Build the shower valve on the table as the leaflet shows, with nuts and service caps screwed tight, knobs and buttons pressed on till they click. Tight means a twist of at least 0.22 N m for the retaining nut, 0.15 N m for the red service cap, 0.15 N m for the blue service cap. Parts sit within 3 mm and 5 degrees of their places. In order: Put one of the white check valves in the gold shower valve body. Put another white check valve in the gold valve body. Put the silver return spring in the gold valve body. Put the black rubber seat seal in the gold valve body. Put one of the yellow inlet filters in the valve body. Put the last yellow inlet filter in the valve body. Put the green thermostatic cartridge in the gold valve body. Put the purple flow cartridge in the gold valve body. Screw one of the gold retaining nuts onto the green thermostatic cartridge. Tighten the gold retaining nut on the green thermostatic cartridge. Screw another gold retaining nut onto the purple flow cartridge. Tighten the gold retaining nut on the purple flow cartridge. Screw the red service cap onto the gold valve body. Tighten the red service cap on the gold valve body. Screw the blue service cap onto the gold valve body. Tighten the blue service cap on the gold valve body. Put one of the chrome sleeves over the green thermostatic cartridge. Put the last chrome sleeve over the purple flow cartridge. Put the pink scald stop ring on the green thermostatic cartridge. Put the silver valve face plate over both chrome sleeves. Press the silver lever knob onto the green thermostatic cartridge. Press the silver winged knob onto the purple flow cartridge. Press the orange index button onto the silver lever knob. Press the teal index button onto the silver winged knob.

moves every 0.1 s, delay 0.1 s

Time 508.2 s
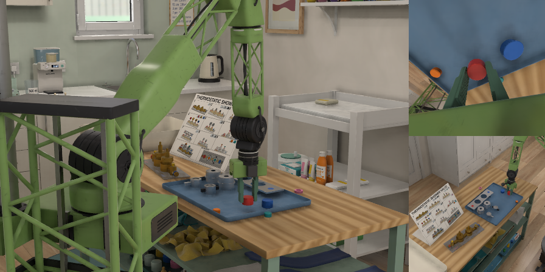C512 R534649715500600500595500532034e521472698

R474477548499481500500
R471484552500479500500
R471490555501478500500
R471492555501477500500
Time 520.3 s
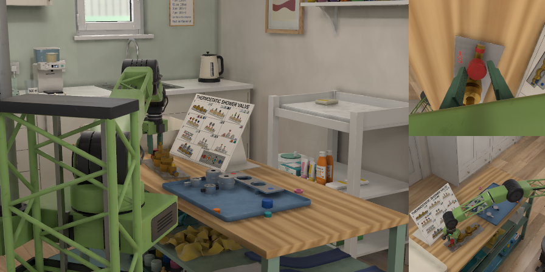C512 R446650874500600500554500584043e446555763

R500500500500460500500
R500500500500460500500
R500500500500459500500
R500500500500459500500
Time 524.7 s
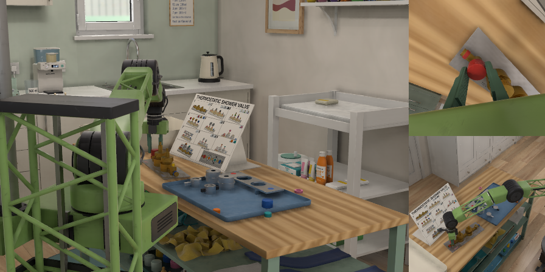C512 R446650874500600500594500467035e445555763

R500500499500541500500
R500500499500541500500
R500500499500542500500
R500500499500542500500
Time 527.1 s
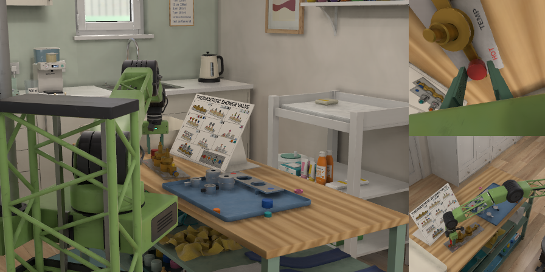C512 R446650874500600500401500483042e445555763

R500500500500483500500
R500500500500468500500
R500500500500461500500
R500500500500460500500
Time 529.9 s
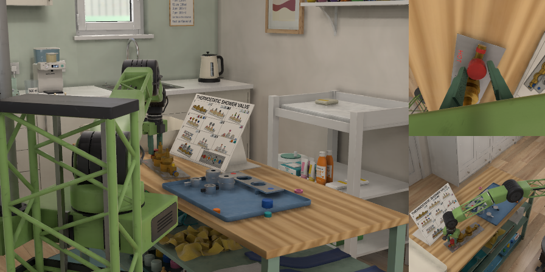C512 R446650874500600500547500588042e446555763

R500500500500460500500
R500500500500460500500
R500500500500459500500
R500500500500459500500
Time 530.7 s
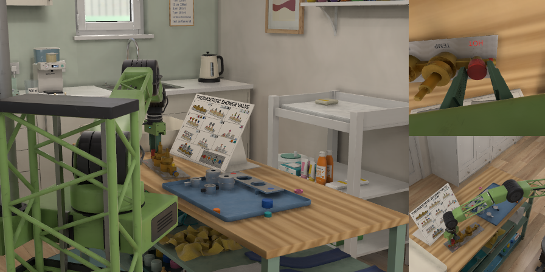C512 R446650874500600500434500575042e446555763

R500501500500460500500
R500500500500460500500
R500499500500462500500
R500501500500476500500
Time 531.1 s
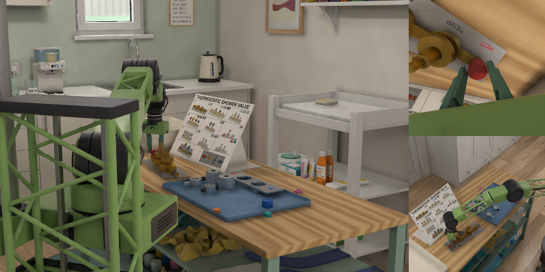C512 R446650874500600500403500525042e446555763

hold
hold
R500500500500500500483
hold
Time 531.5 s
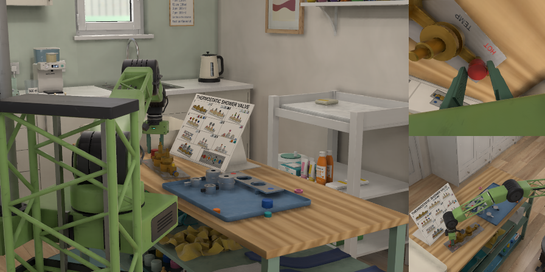C512 R446650874500600500402500518041e446555763

hold
hold
hold
hold
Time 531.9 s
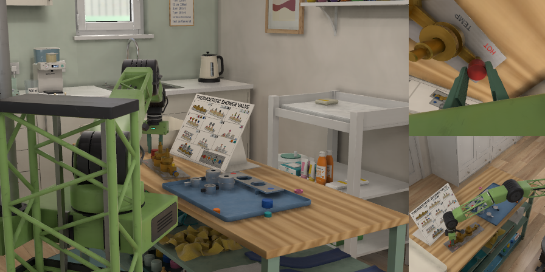C512 R446650874500600500402500518035e446555763

R500500500500503500500
R500500500500518500500
R500500500500533500500
R500500500500540500500
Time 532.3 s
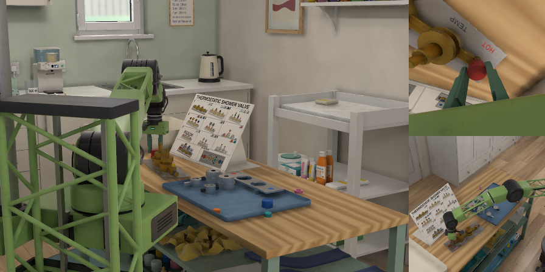C512 R446650874500600500409500542035e445555763

R500500500500541500500
R500500500500541500500
R500500500500542500500
R501500500500542500500
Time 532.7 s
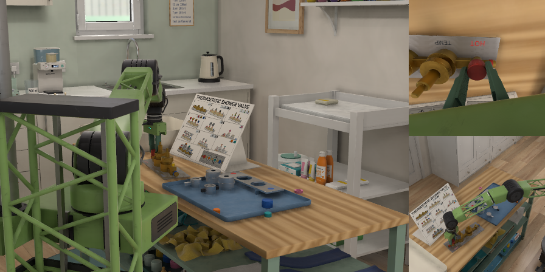C512 R446650874500600500451500587035e445555763

R501500500500541500500
R501500500500541500500
R500500500500542500500
R500500499500542500500
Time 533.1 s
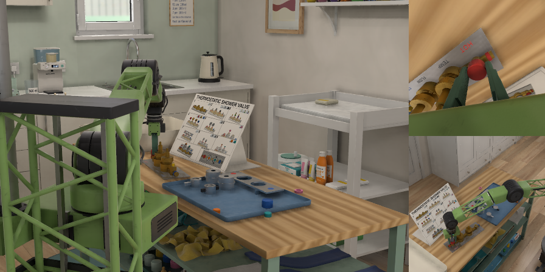C512 R446650874500600500511500599035e445555763

R500500499500541500500
R501500499500541500500
R501500499500541500500
R501500499500541500500
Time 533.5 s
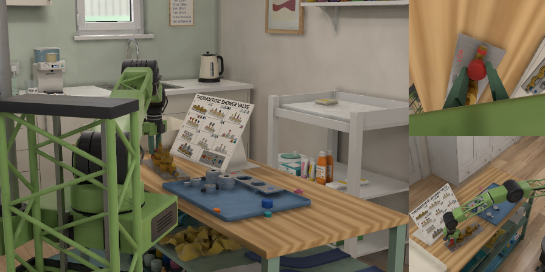C512 R446651874500600500567500574035e445555763

R500500499500542500500
R500500499500542500500
R500500499500541500500
R500500499500541500500
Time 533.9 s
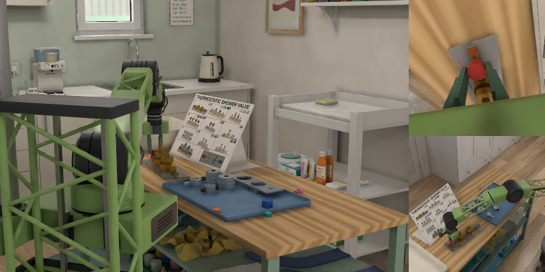C512 R446651874500600500598500521035e445556763

R500500499500542500500
R500500499500542500500
R500500499500541500500
R500500499500541500500
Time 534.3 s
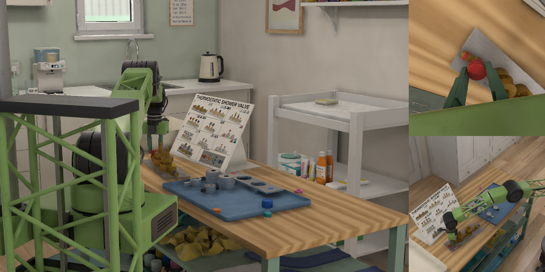C512 R446651874500600500591500460035e445556763

R500500499500541500500
R500500499500542500500
R500500499500542500500
R500500499500541500500
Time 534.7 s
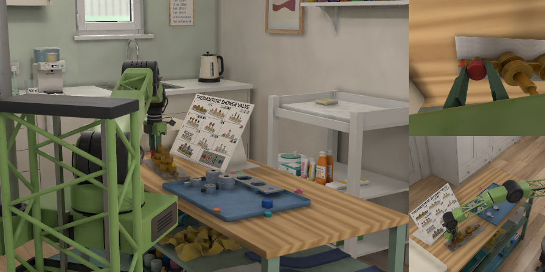C512 R446651874500600500550500414035e445556763

R499500499500541500500
R499500499500541500500
R500500499500541500500
R500500499500542500500
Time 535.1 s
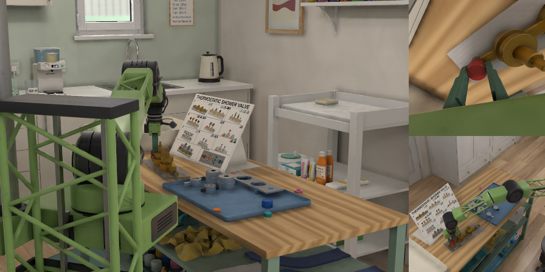C512 R446651874500600500491500400035e446556763

R500500500500542500500
R499500500500541500500
R499500500500541500500
R500500500500542500500
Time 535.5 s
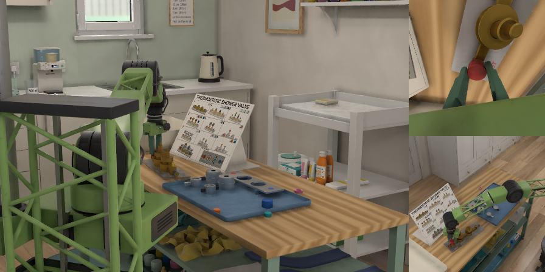C512 R446651874500600500434500425035e446556763

R500500500500542500500
R500500500500541500500
R500500500500538500500
R500500500500524500500
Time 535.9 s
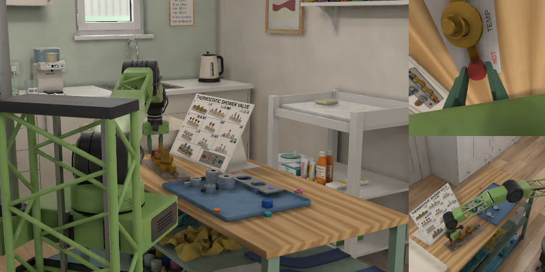C512 R446651874500600500403500476035e446555763

hold
hold
R500500500500500500500
R500500500500500500510
R500500500500500500507
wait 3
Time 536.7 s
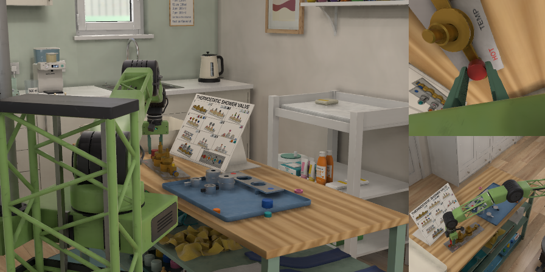C512 R446651874500600500401500483035e446555763

hold
R500500500500497500500
R500500500500483500500
R500500500500468500500
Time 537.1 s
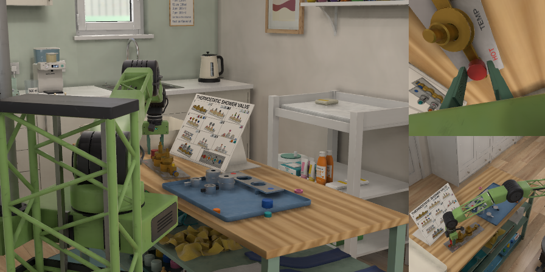C512 R446651874500600500402500478042e446555763

R500500500500461500500
R500500500500459500500
R500500500500459500500
R500500500500460500500
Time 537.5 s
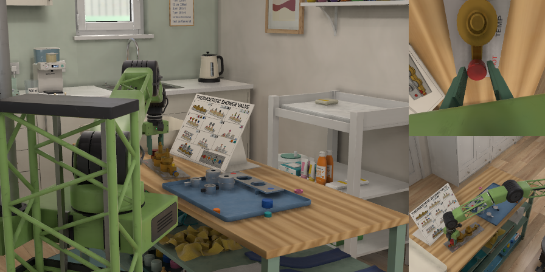C512 R446651874500600500431500428042e446556763

R500500500500460500500
R500500500500459500500
R500500500500459500500
R500500500500459500500
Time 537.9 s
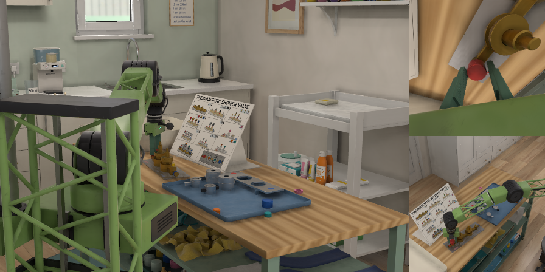C512 R446651874500600500485500401042e445556763

R500499500500460500500
R500500500500460500500
R500500500500459500500
R500500500500459500500
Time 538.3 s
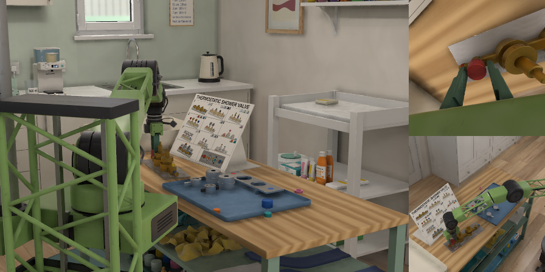C512 R446651874500600500544500410042e445555763

R500500500500460500500
R500500500500460500500
R500500500500459500500
R500500500500459500500
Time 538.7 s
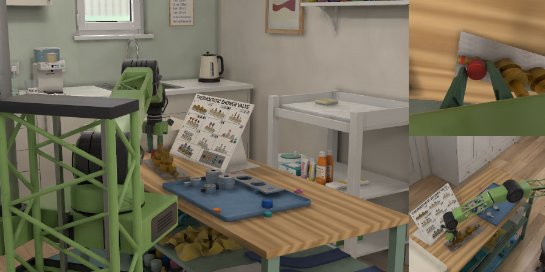C512 R446651874500600500588500452042e445555763

R500500500500459500500
R500500500500460500500
R500499500500460500500
R500500500500459500500
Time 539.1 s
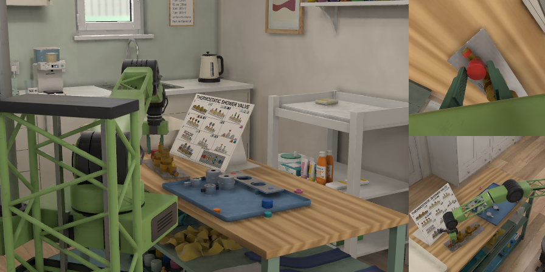C512 R446651874500600500599500511042e445555763

R500501500500468500500
R500500500500485500500
hold
hold
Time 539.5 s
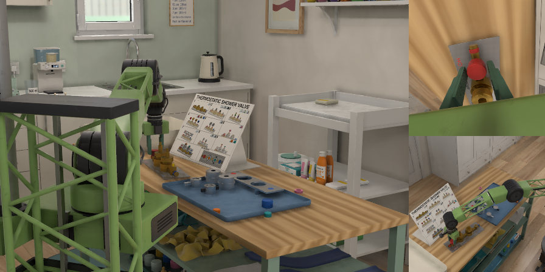C512 R446651874500600500589500546042e446555763

R500500500500500500483
hold
hold
hold
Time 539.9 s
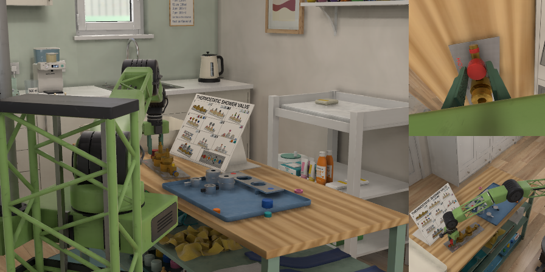C512 R446651874500600500589500546035e446555763

hold
hold
R500500500500509500500
R500500500500526500500
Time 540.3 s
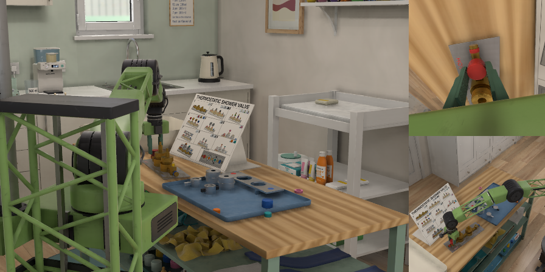C512 R446651874500600500589500545035e446555763

R500500500500537500500
R500500500500540500500
R500500500500540500500
R500500500500540500500
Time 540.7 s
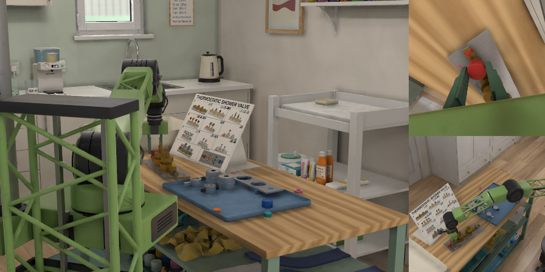C512 R446651874500600500600500492035e445555763

R500500500500540500500
R500500500500540500500
R500500500500540500500
R500500500500541500500
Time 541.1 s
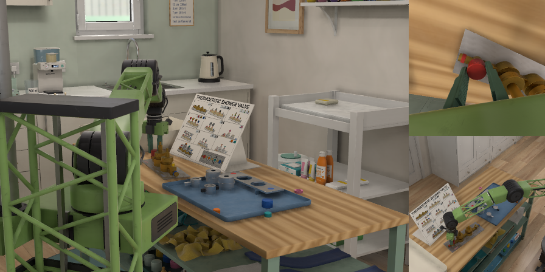C512 R446651874500600500578500437035e445555763

R500500500500541500500
R500500500500540500500
R500500500500540500500
R501500500500541500500
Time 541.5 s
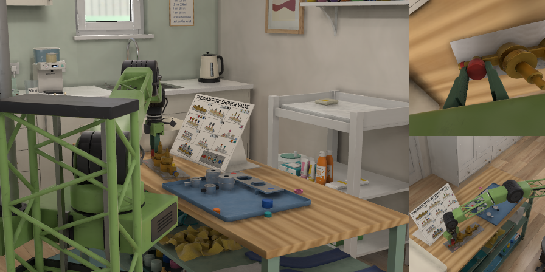C512 R446651874500600500529500404035e445555763

R501500500500541500500
R500500499500542500500
R500500499500542500500
R500500499500542500500
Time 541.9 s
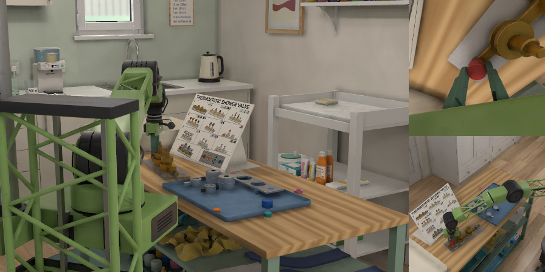C512 R446651874500600500469500405036e445555763

R500500499500533500500
R500500500500517500500
hold
hold
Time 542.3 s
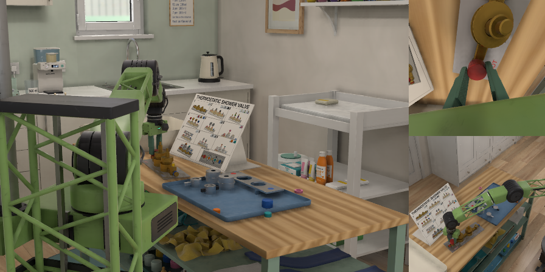C512 R446651874500600500438500422035e445555763

R500500500500502500510
R500500500500502500507
hold
hold
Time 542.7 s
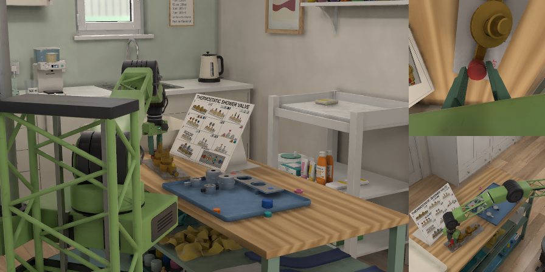C512 R446651874500600500437500423042e445555763

hold
hold
R500486500500499500500
R500471499500498500500
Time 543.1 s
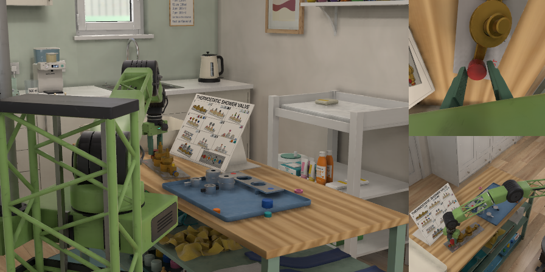C512 R446649874500600500437500423042e445554763

R503454494500494500500
R508449488500490500503
R515453478500488500503
R521464470500488500503
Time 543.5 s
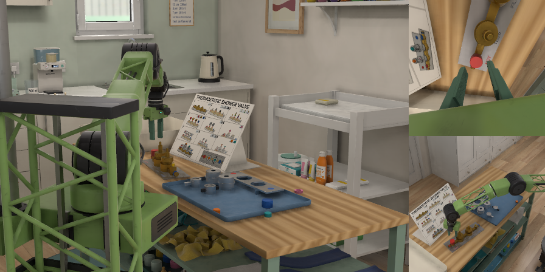C512 R450629869500600500447500415045e447534758

R526478462499488500500
R531489455499487500500
R533498451500485500500
R535503448500484500500
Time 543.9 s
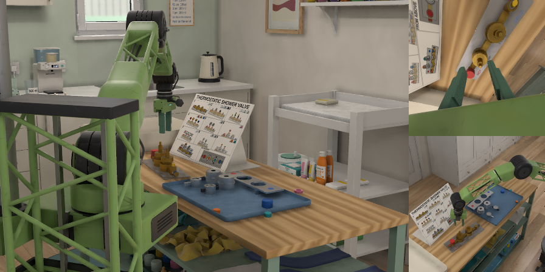C512 R463623850500600501465501406045e455508747

R535505447499483500500
R536505447499483500500
R536505448499483500500
R536505448499482500500
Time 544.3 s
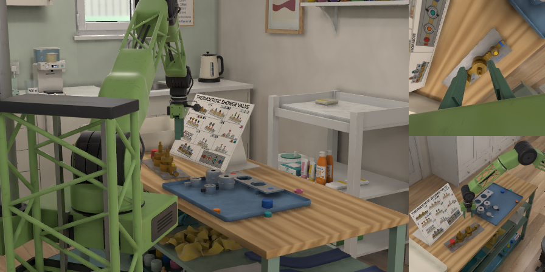C512 R478626827500600501490501400045e465492736

R535505448499482500500
R535505447499482500500
R536505447499482500500
R536505448500481500500
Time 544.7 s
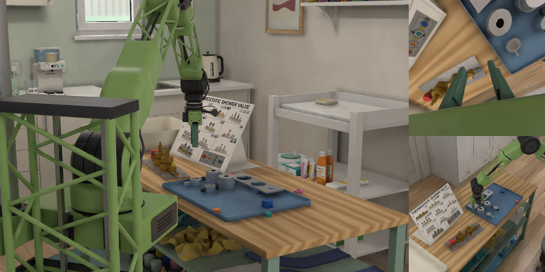C512 R494628805500600500518500402045e476481727

R536506447500481500500
R536505447499482500500
R536506448499482500500
R535505448499482500500
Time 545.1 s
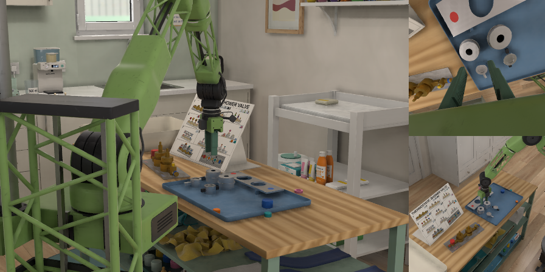C512 R510631782500600501545501411045e487474717

R535505447499482500500
R536505447500483499500
R536505447500483499500
R535506447499483500500
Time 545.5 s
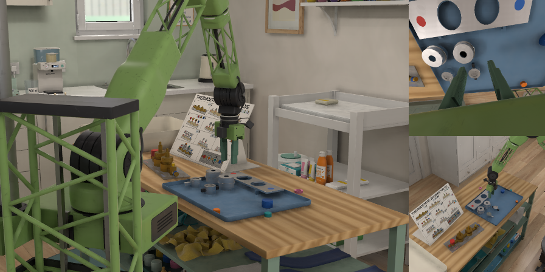C512 R525633759500600501567500426045e500469707

R535506448499484500500
R536506448499485500500
R535507448499485500500
R534512450500486500500
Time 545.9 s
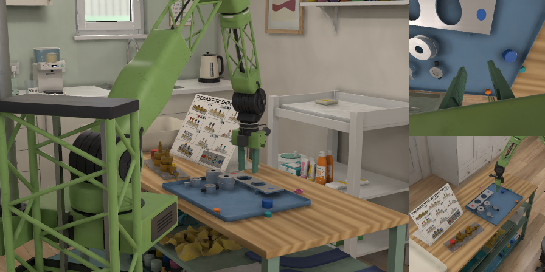C512 R541636736500600500582500443045e514467697

R530517456500488500500
R523523466499490500500
R514526479499493499500
R506523490500496499500
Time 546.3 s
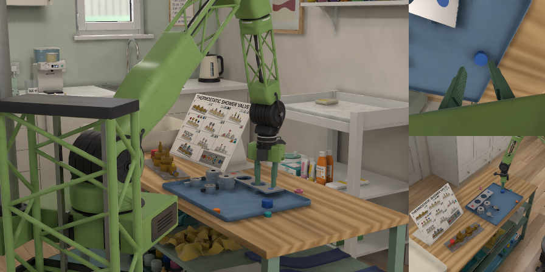C512 R551645722500600500590500457045e527472693

R502515497
R500507500
hold
hold
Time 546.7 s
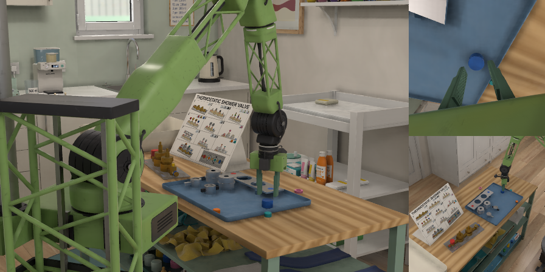C512 R551649721500600500591500458045e529475694

R500500500
R500503500
R500510501
R500516501
R500516501
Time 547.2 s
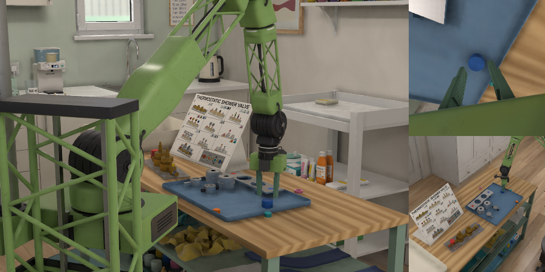C512 R551652721500600500591500458045e531479696

R500513500
R500509500
R500506500
hold
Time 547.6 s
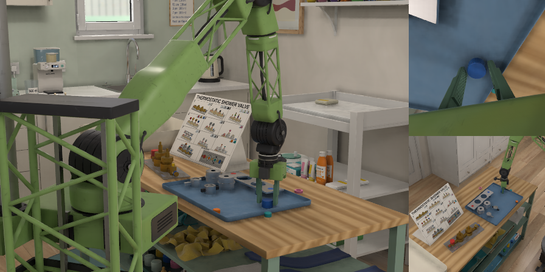C512 R551657721500600500591500458045e533482699

hold
R500500500500500500481
hold
hold
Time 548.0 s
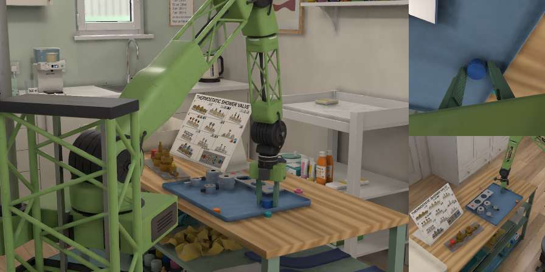C512 R551657721500600500591500458037e533482699

hold
hold
hold
R499488501500497500500
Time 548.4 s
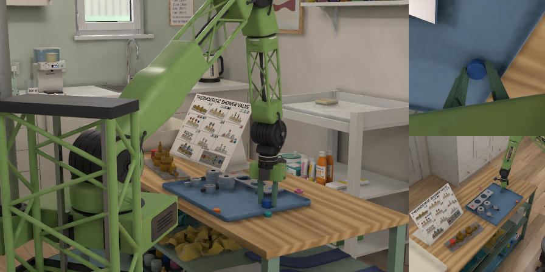C512 R551657721500600500591500458035e533482699

R497476504500492500500
R486469516500482500500
R475471530499472500500
R467477541499466500500
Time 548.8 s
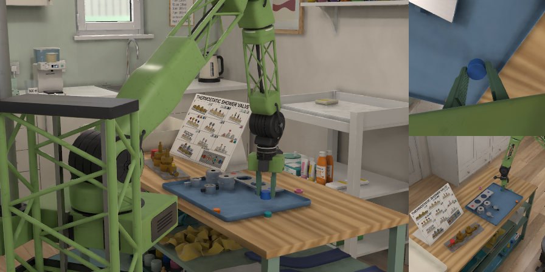C512 R547648726500600500597500476035e523473698

R464485544500463500500
R463492546501460501500
R462493546500458501500
R463494545500458500500
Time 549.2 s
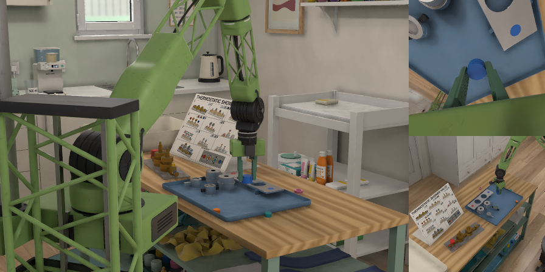C512 R532641745500600500594500533035e507472706

R463495544501458500500
R464495543501457500500
R465494543500457500500
R465495543500457500500
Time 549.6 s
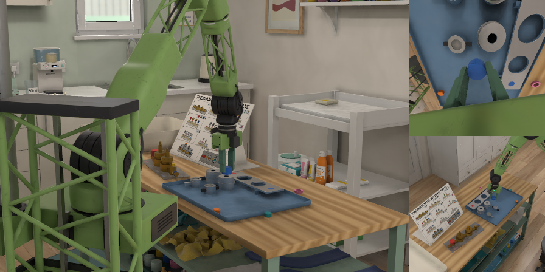C512 R516639764500600500555500583035e493474715

R465495543500457501500
R465495542500457501500
R464495543501457500500
R463494544501457500500
